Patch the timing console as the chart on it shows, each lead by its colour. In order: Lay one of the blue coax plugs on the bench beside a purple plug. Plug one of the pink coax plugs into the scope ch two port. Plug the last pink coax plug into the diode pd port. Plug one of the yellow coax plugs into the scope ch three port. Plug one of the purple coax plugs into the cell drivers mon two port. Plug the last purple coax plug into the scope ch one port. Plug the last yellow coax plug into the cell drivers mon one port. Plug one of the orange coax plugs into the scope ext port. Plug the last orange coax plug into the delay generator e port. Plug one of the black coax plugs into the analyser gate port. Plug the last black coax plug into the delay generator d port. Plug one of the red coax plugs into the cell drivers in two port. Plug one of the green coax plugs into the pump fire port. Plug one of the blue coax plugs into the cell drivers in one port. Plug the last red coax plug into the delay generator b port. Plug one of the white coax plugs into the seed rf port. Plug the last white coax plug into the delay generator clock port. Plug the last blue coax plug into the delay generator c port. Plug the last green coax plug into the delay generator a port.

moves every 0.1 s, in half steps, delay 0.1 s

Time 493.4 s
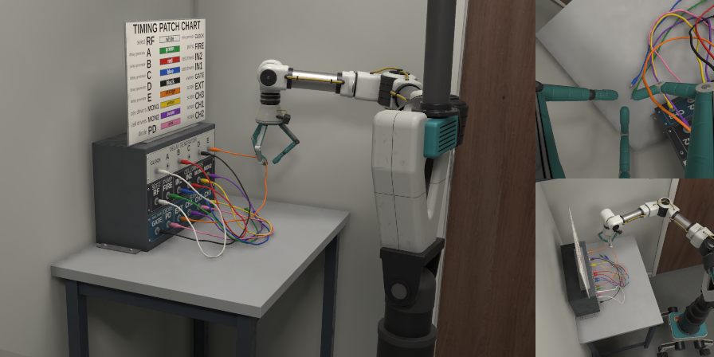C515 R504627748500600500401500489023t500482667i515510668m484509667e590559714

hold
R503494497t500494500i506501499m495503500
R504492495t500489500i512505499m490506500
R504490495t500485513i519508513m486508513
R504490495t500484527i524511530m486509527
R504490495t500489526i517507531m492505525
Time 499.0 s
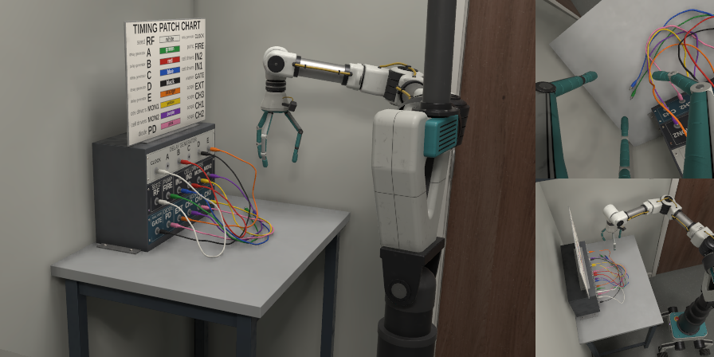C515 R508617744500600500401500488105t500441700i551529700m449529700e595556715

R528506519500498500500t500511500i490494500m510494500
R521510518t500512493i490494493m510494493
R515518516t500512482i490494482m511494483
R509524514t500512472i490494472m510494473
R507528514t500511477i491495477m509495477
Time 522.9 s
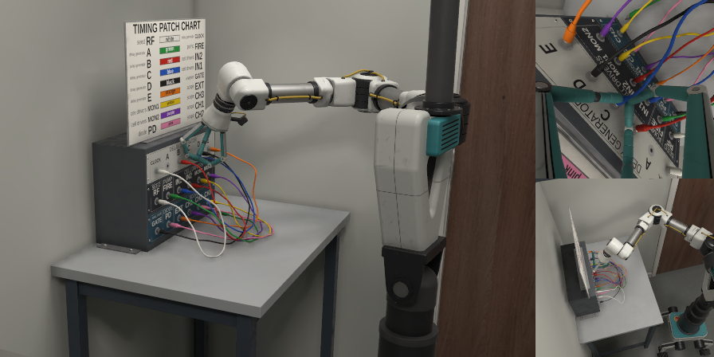C515 R451616718459586530494530405007t500490666i506508666m498509666e569560710

hold
R482494493
hold
hold
Ri476482481
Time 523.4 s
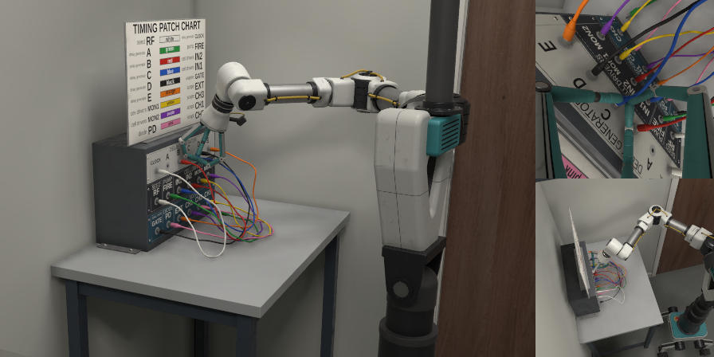C515 R450616718459586530494530405007t500490666i506508666m498509666e569560710

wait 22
R487494491t500521486i479483483m518485483
R489494491t500510494i490490492m507491492
R494494489t500497500i504498499m493499499
R498494487t500492502i509501501m488502501
R503490487500500500500t500492502i511502502
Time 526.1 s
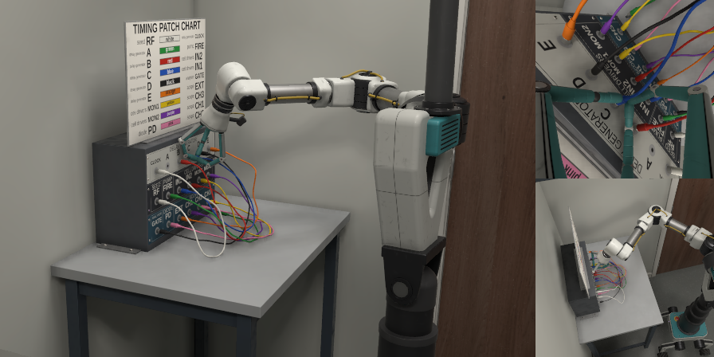C515 R450616717459586530494530405007t500489665i506508666m498509666e569560710

R515490486497502500500t500493502i509502502m488502503
R522480484494508500500t500497501i502501501m489500503
R529470482490514499500t500501500i499500500m491498502
R540452479484520494500
R551442478475526489500m501499500
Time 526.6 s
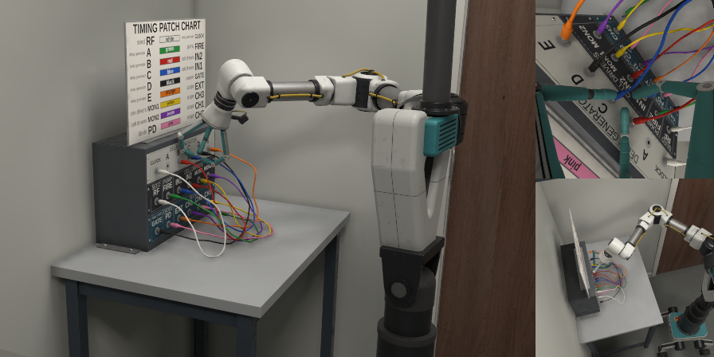C515 R452614714459587528491527404027t500480668i517509668m482510668e571560711

R567440484472528483500m504500499e516458503
R582452494469528481500
R601472506470526479500
R616492519473524479500
R625510527476522479500
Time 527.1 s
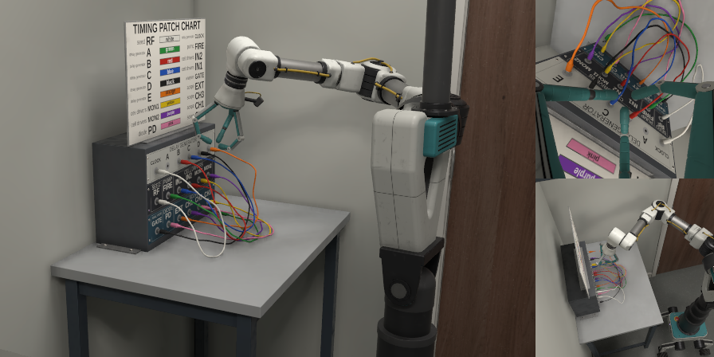C515 R468604712473595518474511404024t500482668i516509668m484509667e577553712

R623518535479524479500
R617524546482532481500
R606528558486542483500e565506504
R598532570488550484500
R590536579489556485500
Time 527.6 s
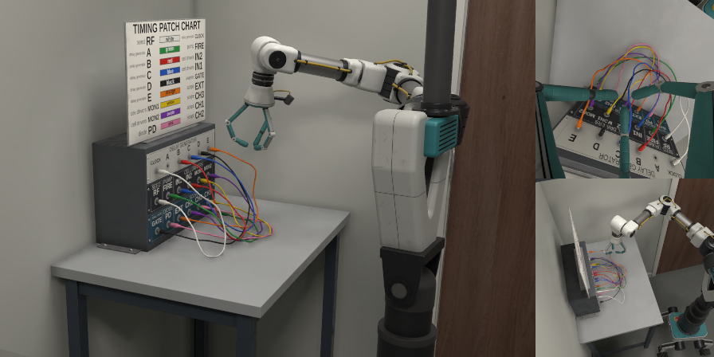C515 R494609720488599506456501410024t500482668i516509668m484509667e592555714

R581542584489560488500
R571548586491560489500
R554560587494556492500
R537568588497552495500
R519580588500548497500
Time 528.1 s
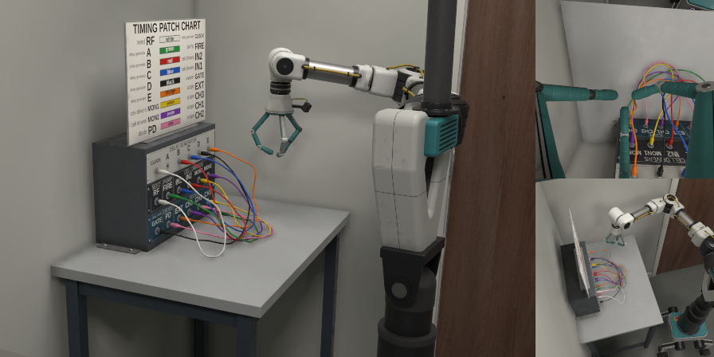C515 R511618737499600501423499436024t500482668i516509668m484509667e601558715

R505584586501544498500e476522500
R487584576500538500500
R472578566502532501500
R454574550502526501500
R443570538503520500500
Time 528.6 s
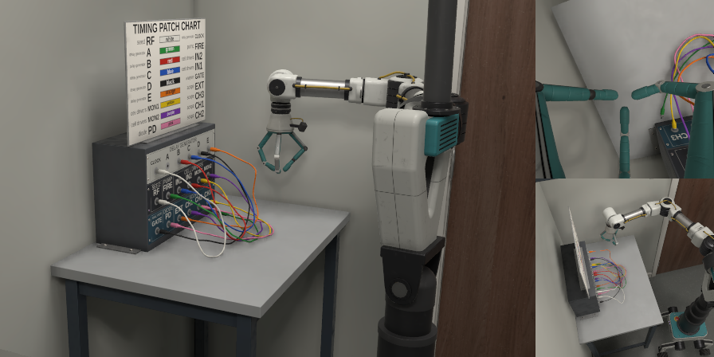C515 R511636755500600499407500463024t500482668i516509668m484509667e595562715

R435560526503514500500
R433552516503512500500
R434538506
R435528496502506501500
R434520490502504501500
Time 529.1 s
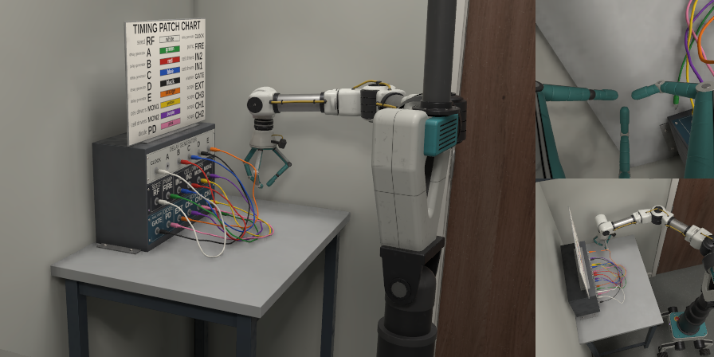C515 R498649761501600500403500474024t500482668i516509668m484509667e577568712

R438516486502504501500
R457508489
R478502492
hold
hold
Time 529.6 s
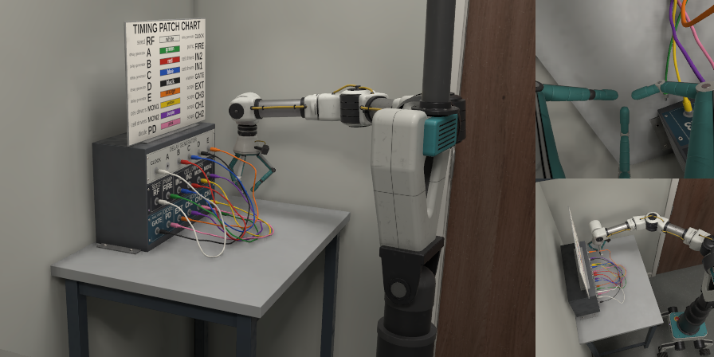C515 R487653760500600500403500476024t500482668i516509668m484509667e564570708

R503496497500502500500t500497500i502501500m498502500
R505498497500504500500t500492500i507504500m493504500e497496497
R507498495t500487505i512507505m488507505
R510498495500504500500t500484520i514508520m486508520
R510498495500504500500t500484530i515508530m485508530
